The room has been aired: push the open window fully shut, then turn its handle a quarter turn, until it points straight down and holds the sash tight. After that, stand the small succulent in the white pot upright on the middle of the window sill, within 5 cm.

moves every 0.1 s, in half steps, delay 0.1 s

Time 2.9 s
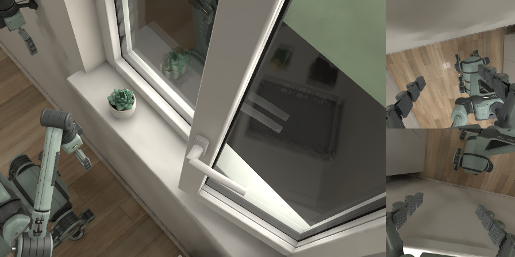C566 R436789353500600500432500574116e422768280 L383784451500600500568500427116e314763421

hold
R500496500 L500496500
R500486500e500486500 L500486500e500486500
R500472500e500470500 L500474500e498470501
R500460500e500460500 L500462500e500460500
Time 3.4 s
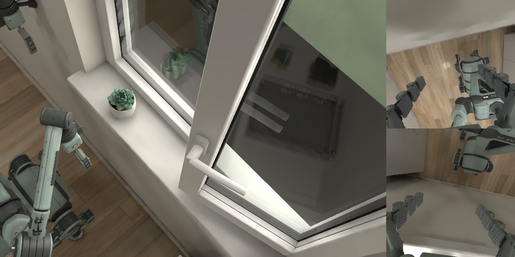C566 R436785353500600500432500574116e422764280 L383780451500600500568500427116e314759421

R500452500e500458503 L500452500e504460499
R500450500e498456504 L500448500e507458496
R500456500e498458501 L500454500e502458499
R500458500e500458500 L500458500e502458496
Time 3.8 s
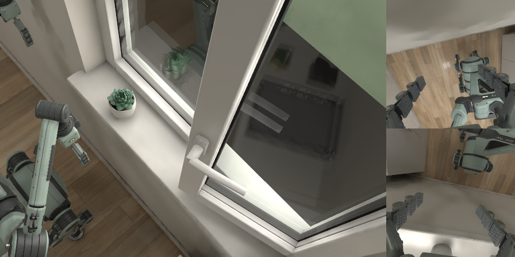C566 R436775353500600500432500574116e422755280 L383770451500600500568500427116e315750421

R500458500e500460500 L500460500e500458497
R500460500e500460500 L500460500e500460500
R500462500e502460499 L500462500e497460503
R500462500e500460500 L500460500e498460501
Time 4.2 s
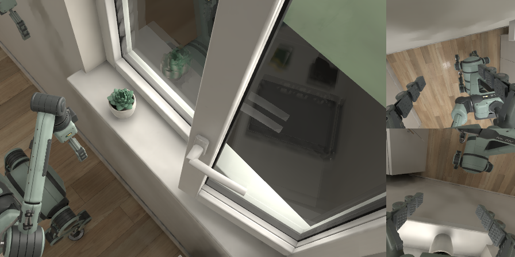C566 R436766353500600500432500574116e422746280 L383761451500600500568500427116e315741421

R500460500e500460500 L500460500e500460500
R500460500e500460500 L500460500e500460500
R500460500e500460500 L500460500e498460501
R500466500e502462496 L500466500e495460504
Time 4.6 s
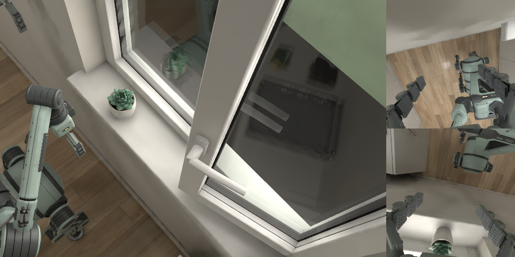C566 R436757353500600500432500574116e422737280 L383751451500600500568500427116e315732421

R500478500e502468493 L500478500e491466505
Le494482502
hold
hold
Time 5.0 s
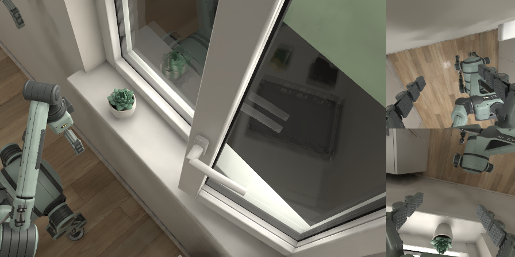C566 R436754353500600500432500574116e422733280 L383749451500600500568500427116e314728421

hold
hold
R509490492506504501500
R518482485513508500496
R531472474520514499500
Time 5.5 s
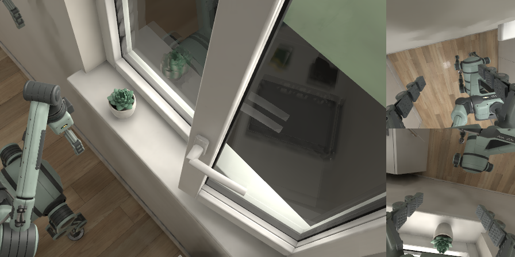C566 R437753352500600503434497575116e423734277 L383749451500600500568500427116e314728421

R540462467526518497493
R545458463529520497500
R545456463530520498497
R546456464530520498500
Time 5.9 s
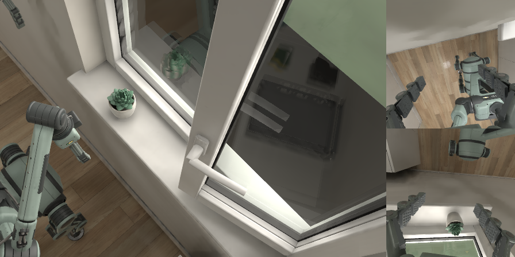C566 R446744345503597523445482581108e424739267 L383749451500600500568500427116e314728421

R547458463530520498500
R546458462531520497497
R546456462530520496494
R545454463529520497500
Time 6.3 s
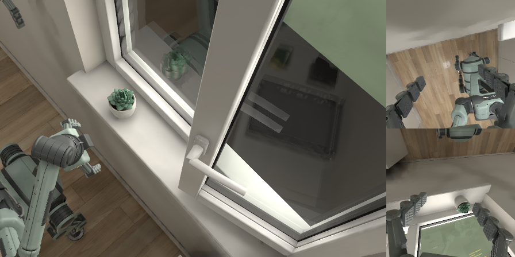C566 R456735337509589545457463582102e425745259 L383749451500600500568500427116e314728421

R546456464530520498500
R547456463530522498500
R546456462529522497495
R546456462530520496500
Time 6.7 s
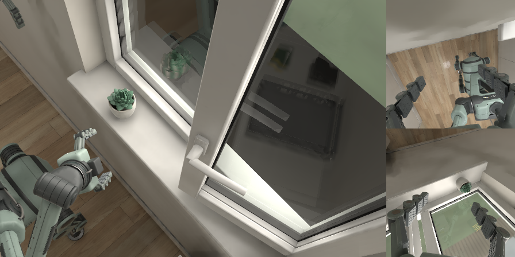C566 R467725328519576562469445578099e425749254 L383749451500600500568500427116e314728421

R546456462531520497496
R548456460530522498500
R546456462529522497500
R546456462530520496497
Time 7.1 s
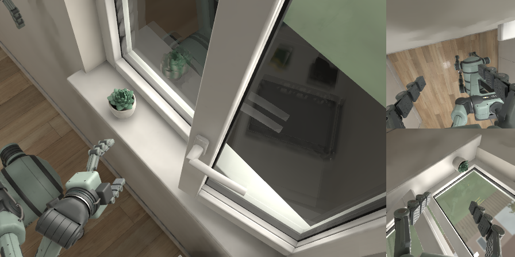C566 R477715320531560574480428567092e425753251 L383749451500600500568500427116e314728421

R546456462531520497494
R548454460530522498500
R546454462530522498500
R546454462531520497500
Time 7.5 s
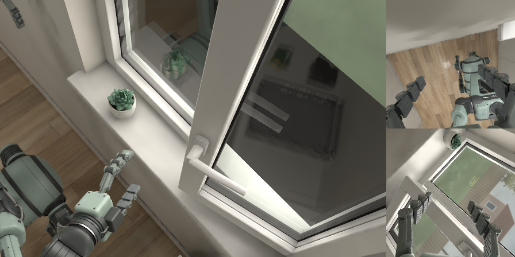C566 R488705311544542580488415551086e425755248 L383749451500600500568500427116e314728421

R548456460531520497495
R548456460530522496500
R546454462530522496496
R545454460530520498500
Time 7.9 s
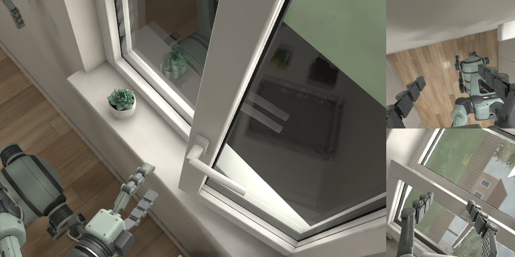C566 R498695302557522579493405531079e426757247 L383749451500600500568500427116e314728421

R546456459530520498500
R548456460531522497497
R548456460531522497495
R545456460529520497500
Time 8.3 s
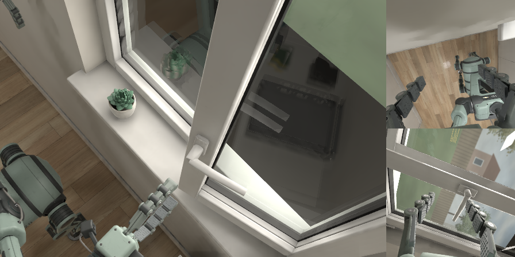C566 R508685293569503573495401509072e426758247 L383749451500600500568500427116e314728421

R542460463527518498500
R531470472522516498500
R520478481516512497500
R511488491
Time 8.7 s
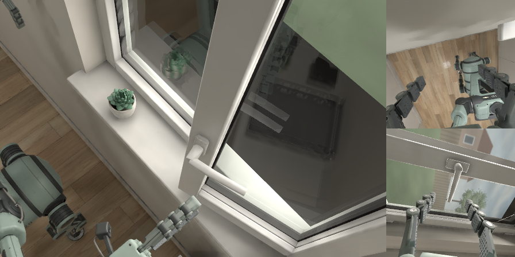C566 R516677286577490563494401492072e426757248 L383749451500600500568500427116e314728421

hold
hold
hold
R513500510500500500493
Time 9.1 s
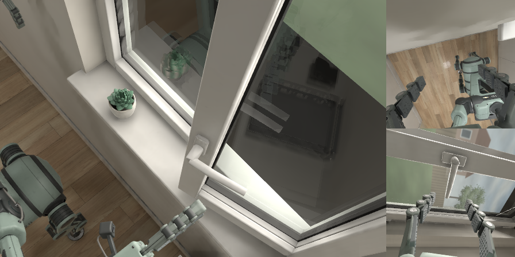C566 R517676285578488562493401490072e426757248 L383749451500600500568500427116e314728421

R529500523500502500482
R544500537
R553498542500502500472
R557496543
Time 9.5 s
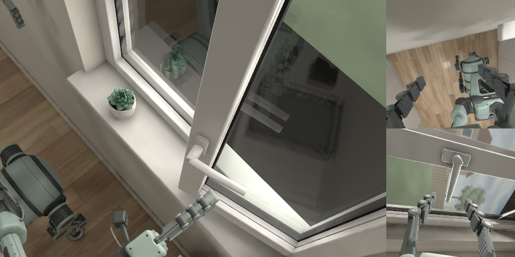C566 R526676292579489561493401490058e430753254 L383749451500600500568500427116e314728421

R554498543502502499481
R544498534
R531498521
R515498511
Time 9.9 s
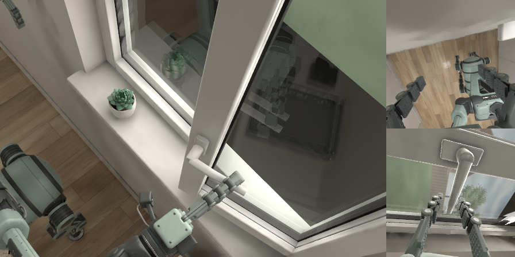C566 R536676300579488560493401490039e435749263 L383749451500600500568500427116e314728421

hold
hold
R499500498500500500462
R500500500
hold
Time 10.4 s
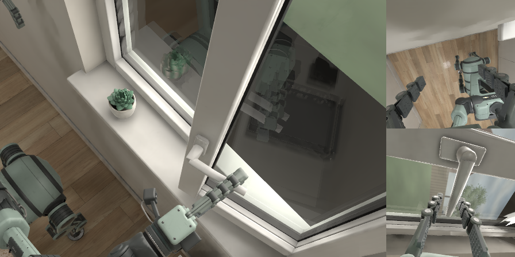C566 R536676300579488560493401490039e435749264 L383749451500600500568500427116e314728421

hold
hold
hold
hold
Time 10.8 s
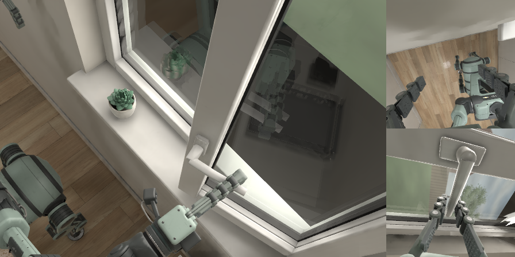C566 R536675300579488560493401489016e435749264 L383749451500600500568500427116e314728421

hold
hold
hold
R508502516498508501500
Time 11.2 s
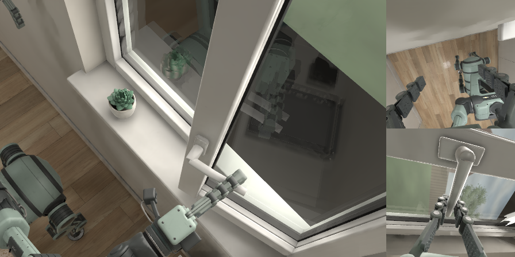C566 R536675300579488560493401489016e435749264 L383749451500600500568500427116e314728421

R518502531498514501500
R528502549499520498500
R535502554499522498500
R535502551499520498500
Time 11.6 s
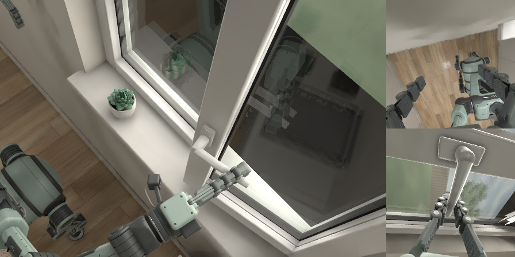C566 R540675308586488550492401490016e433746267 L383749451500600500568500427116e314728421

R530502542499518498500
R523502528499510498500
R517504517
R509504508499500498500
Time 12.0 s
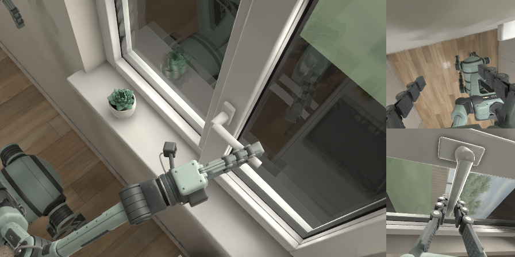C566 R546675316591488540491401491016e433742273 L383749451500600500568500427116e314728421

hold
R503504500498500501500
hold
hold
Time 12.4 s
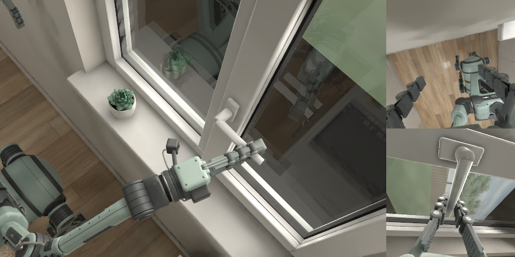C566 R547675316591488540491401491015e433742274 L383749451500600500568500427116e314728421

R505504503
R508504506
R508504506
hold
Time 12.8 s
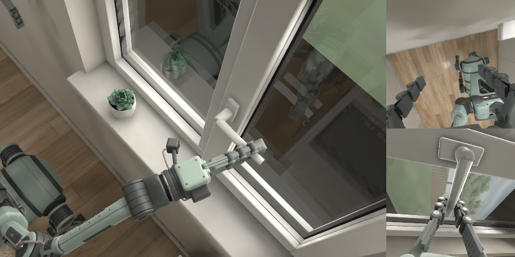C566 R547675317591488540491401491015e433742275 L382749451500600500568500427116e314728421

hold
R507504505
R507504505
R508510506504498505500
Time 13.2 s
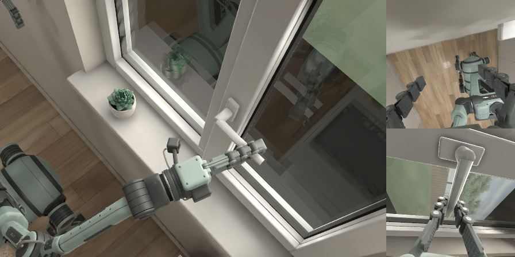C566 R547675317591488539491401491015e434742275 L383749451500600500568500427116e314728421

R509516508512498511500
R508528509519498520500e503502500
R506542510526498528500
R504554515528498534500
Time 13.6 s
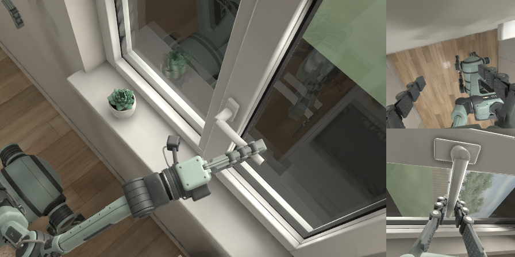C566 R547677317592491538499402480016e433741275 L382749451500600500568500427116e314728421

R501556517529498535500
R500556521529498535500
R496554524529496535500
R493552526529496535500
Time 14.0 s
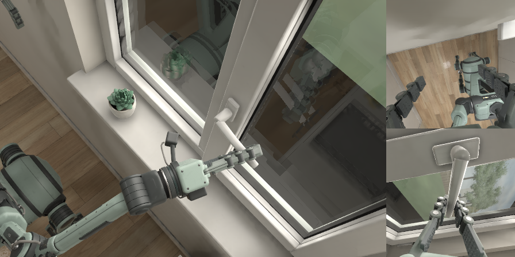C566 R546683318593501537517411459016e431740274 L382749451500600500568500427116e314728421

R490550529528496534500
R489548533528494534500
R485546536528494534500
R482542538528496534500
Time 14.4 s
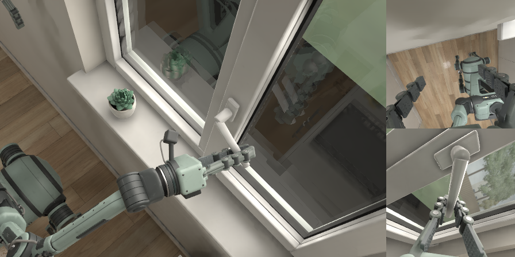C566 R544689320591511539534427441015e429739274 L383748451500600500568500427116e314728421

R479540541528496534500e507504499
R478536542528496534500
R478532545528494531500
R474528547528494531500
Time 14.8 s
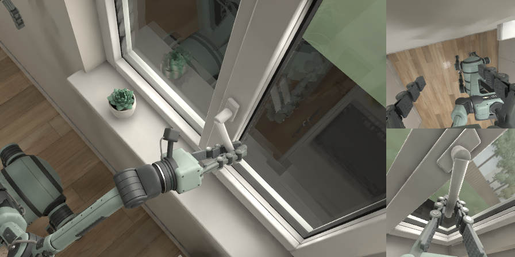C566 R541694324588520543547449428015e429739274 L383748450500600500568500427116e314728421

R471524550530494532500
R470520551530494532500
R468516553528494531500e511504507
R467512554530496530500e514502507
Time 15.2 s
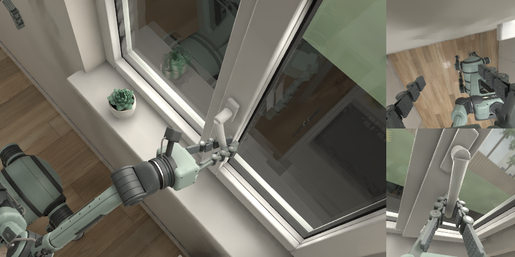C566 R537697328583528548555475420015e430739275 L383748450500600500568500427116e314728421

R467506557531496531500
R467502557530494530500
R467498557529494528500
R470494551524494522500
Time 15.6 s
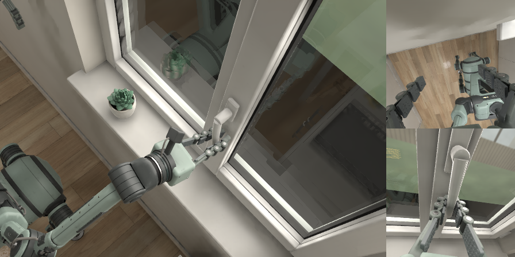C566 R533698333577533554557502418016e431739277 L383748450500600500568500427116e314728421

R474492547518494516500
R478492542
hold
hold
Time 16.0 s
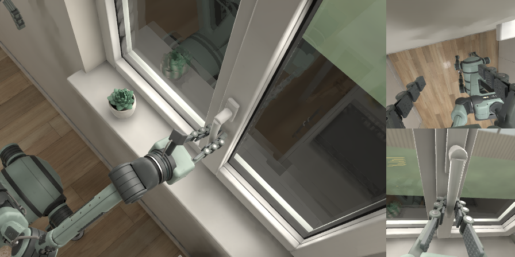C566 R532698333576533556557510418016e431739278 L383748450500600500568501427116e314728421

R488496520499496498512
R495498504493496495530
R499500498495496497500
hold
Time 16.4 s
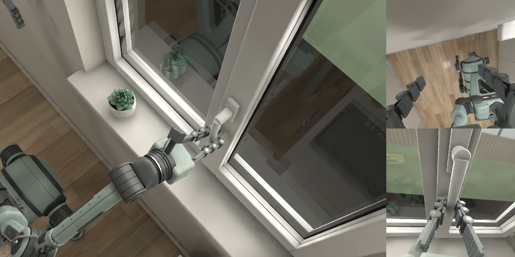C566 R532698333576533556558505419015e431739277 L383749451500600500568500427116e314728421

hold
L500500500
hold
hold
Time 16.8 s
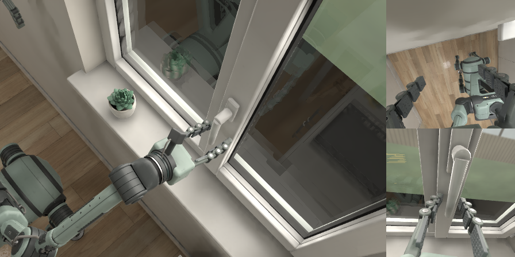C566 R532698333575533557559505419048e431739277 L383749451500600500568500427116e314728421

hold
R496498498500500500506
R484494490
R466488479500500500521 L500500500
